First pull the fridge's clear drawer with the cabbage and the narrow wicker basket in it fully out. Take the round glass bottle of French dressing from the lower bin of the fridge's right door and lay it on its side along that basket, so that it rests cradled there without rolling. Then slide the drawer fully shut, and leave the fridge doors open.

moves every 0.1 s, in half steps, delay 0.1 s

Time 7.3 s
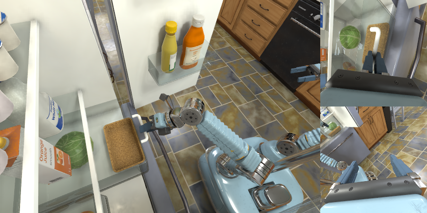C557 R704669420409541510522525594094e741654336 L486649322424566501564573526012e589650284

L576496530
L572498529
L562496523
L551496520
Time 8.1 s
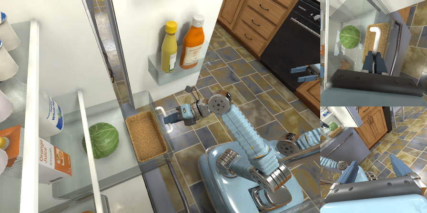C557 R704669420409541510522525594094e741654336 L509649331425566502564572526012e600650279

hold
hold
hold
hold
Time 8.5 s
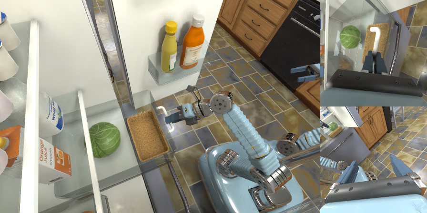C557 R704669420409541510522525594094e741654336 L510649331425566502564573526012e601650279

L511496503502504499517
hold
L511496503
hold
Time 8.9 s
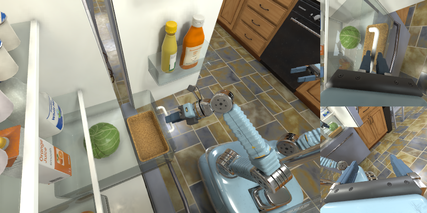C557 R704669420409541510522525594094e741654336 L511649332425566502564572526027e601650278

hold
L510488497502500499500
L527470499504500499500
L532456504512504497500
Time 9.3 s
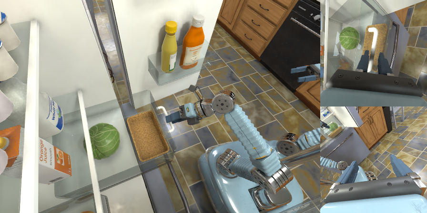C557 R704669420409541510522525594094e741654336 L512648332425566504564572526029e601650278

L524448512524510496504e487504491
L513448517534514495500
L507450519538514494511
L505452519538514494500
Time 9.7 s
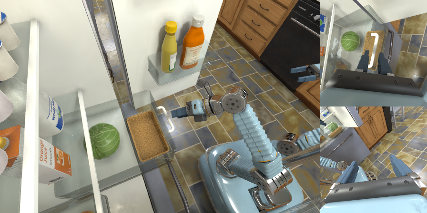C557 R704669420409541510522525594094e741654336 L517639334427566518568566532029e599651277

L506452521536514495518
L503452520538514494500
L503454520538514494515
L501454520538514494500
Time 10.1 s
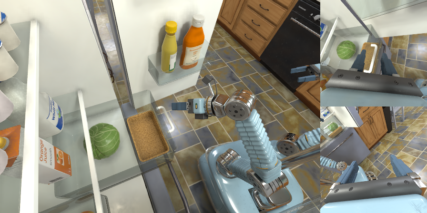C557 R704669420409541510522525594094e741654336 L518630339433561541574554541047e596652275

L501454520538514496506
L501454520538514496500
L503452518538514494507
L501452518536514495500
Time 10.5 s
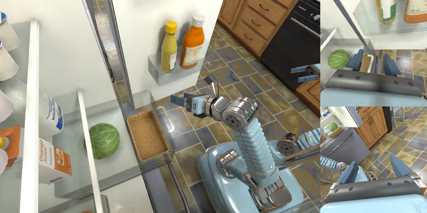C557 R704669420409541510522525594094e741654336 L519621343440550562580539546060e592653273

L501452518536514495509
L501452520538512494500
L501450520538512494500e476512486
L501450518538514496500e474512486
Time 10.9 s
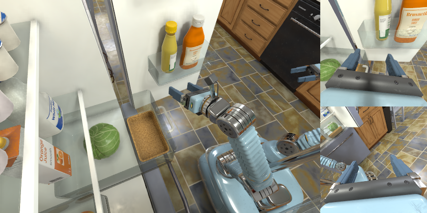C557 R704669420409541510522525594094e741654336 L519611347448534579586523546076e588654272

L501448518538514496500e475512490
L499448521536514495500
L500448523536514495500
L496454526530510496500
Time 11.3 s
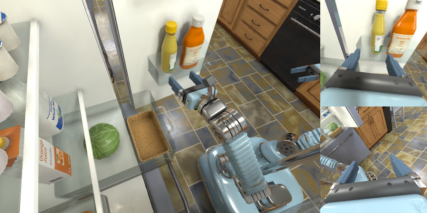C557 R704669420409541510522525594094e741654336 L519601351457514589590509542076e583656270

L494460526522506498500
L493474522512504499500
L496486509
hold
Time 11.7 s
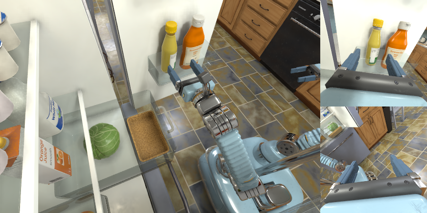C557 R704669420409541510522525594094e741654336 L518594357463500593593500537076e579656273

hold
hold
L493498520
L484500543500500500496
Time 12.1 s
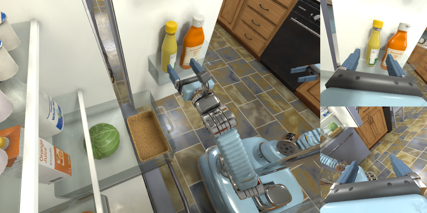C557 R704669420409541510522525594094e741654336 L518594357463500593593500537076e579656273

L478502557
L477500556
L480498551
L483496548
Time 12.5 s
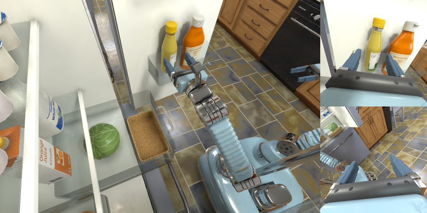C557 R704669420409541510522525594094e741654336 L514594367463500593593500537072e576654280

L482496542
L482498544
L483498539
L486496533
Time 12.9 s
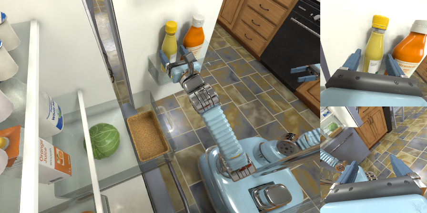C557 R704669420409541510522525594094e741654336 L510594376463500593593500537072e574653288

L492496519
hold
hold
hold
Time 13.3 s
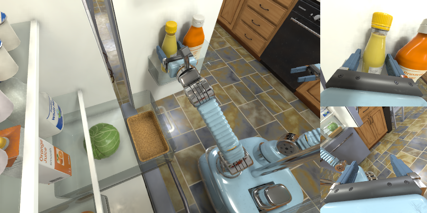C557 R704669420409541510522525594094e741654336 L508594381463500593593500537072e573652293

hold
L501498498500500500460
L501498498500500500460
L499496498500500500460
L499496498500500500490
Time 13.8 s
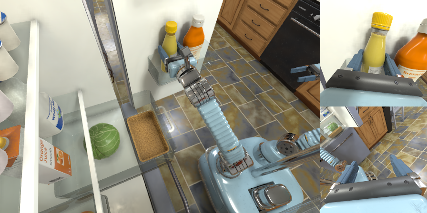C557 R704669420409541510522525594094e741654336 L509594381463500593593500537057e573652293

L499496498500500500490
L501496498500500500490
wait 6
L501496496
hold
hold
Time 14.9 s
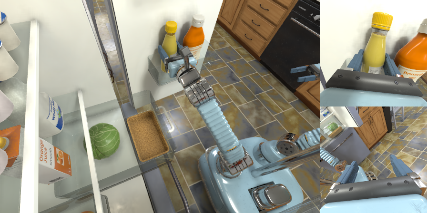C557 R704669420409541510522525594094e741654336 L508594381463500593593500537057e573652293

hold
L501494498
R499488498e500490500 L501486498e497492497
R499472498e500474500 L501470498e497476497
R501456498e500460500 L501452496e498460499
R501444498e500454500 L501440496e499452511
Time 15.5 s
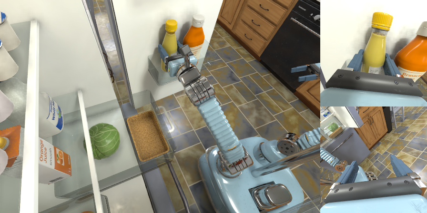C557 R704667420409541510522526594094e741652336 L508592381463500593593500537057e573650293

R501440498e499454502 L501436498e498452517
R501448498e498456501 L502444499e500454508
R501454498e500456500 L502450499502500501500e500456500
R501456498e500456500 L501452498e501456498
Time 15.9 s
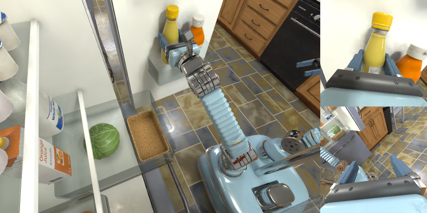C557 R704656420409541510522525594094e741643336 L508581381463501593593500537057e572640295

R501458498e500456500 L501456496e500456494
R502470499e502460499 L501470498e502462483
Le500480484
hold
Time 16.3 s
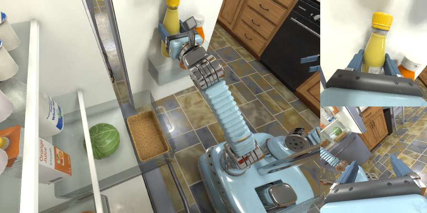C557 R704649420409541510522525594094e741634336 L508573381463500593593500537057e573632293

hold
hold
hold
L508488475498496501500
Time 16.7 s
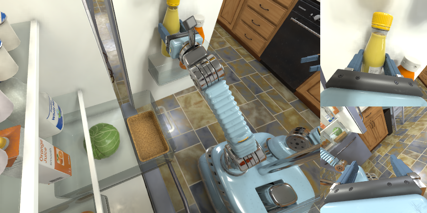C557 R704649420409541510522525594094e741633336 L508573381463500593593500537057e573631292

L516484448496492501500
L523484415492490502500
R501498498 L523494399488488503500
L516508388482486503500
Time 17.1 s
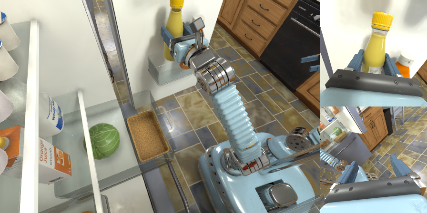C557 R704648420409541510522525594094e741633336 L511572372459503591591502541057e575632287

L508526388477486500500
L496550396470488495500
L482568408467492492500
L468584424462494489500
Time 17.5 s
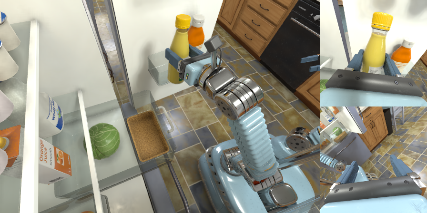C557 R704649420409541510522525594094e741633336 L512578350450517585587509549057e581633277

L459592436462494487500
L454596452462496487500
L453598456463498487500e480506503
L452600459463498485500e477504506
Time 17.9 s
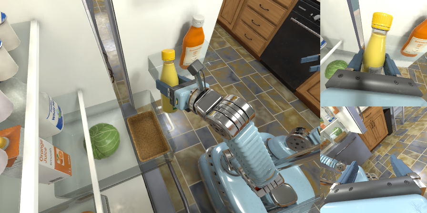C557 R704649420409541510522525594094e741633336 L505596337449542576586515549057e580634275

L452600459463498485500e480502509
L453600463463498485500e481498515
L455598462463498485500e481500522
L460594465465496484500
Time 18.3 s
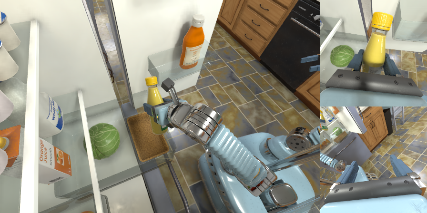C557 R704649420409541510522525594094e741633336 L495618329455565561587518545057e576635276

L464592466464496482500
L470586473464498482500
L476576479464498482500
L484568488464498480500
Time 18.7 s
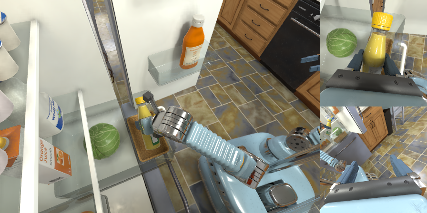C557 R704648420409541510522525594094e741633336 L487638323463583542589518542057e572634282

L490558494466498480500
L499550502465498478500
L506542509467498478500
L510536516468498479500
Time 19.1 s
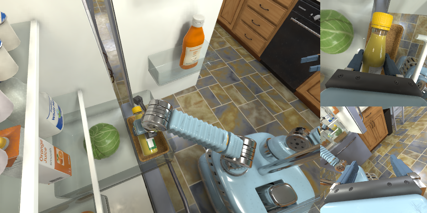C557 R704648420409541510522525594094e741633336 L484652321476595520591515539057e568632297

L512536515470498481500
L512534513477500483500
L510528508484500488500e494506539
L507514502e499502521
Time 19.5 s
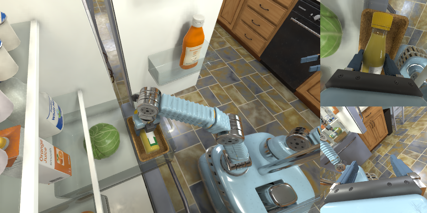C557 R704649420409541510522525594094e741633336 L486661325489599500592510537057e565634315

hold
hold
hold
hold
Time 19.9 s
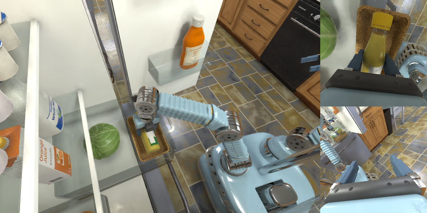C557 R704648420409541510522525594094e741633336 L486663325492600497592509537057e565634318

L504510499499500498500
L506528500499500496500
L506534500498500494500
L506530498498500494500
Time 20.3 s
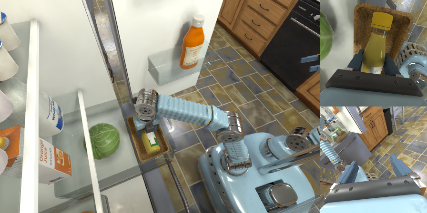C557 R704649420409541510522525594094e741633336 L487668326494600497593507537057e566633317

L504526499
L504522499499500496500
L504516499
L504512499
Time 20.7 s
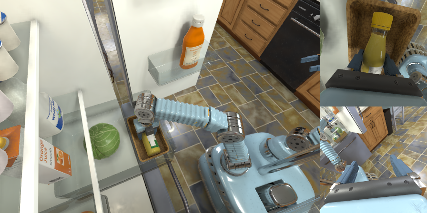C557 R704648420409541510522525594094e741633336 L487674326497600497593504537057e566633316

L504504499499500498500
hold
hold
L502496499500500500500
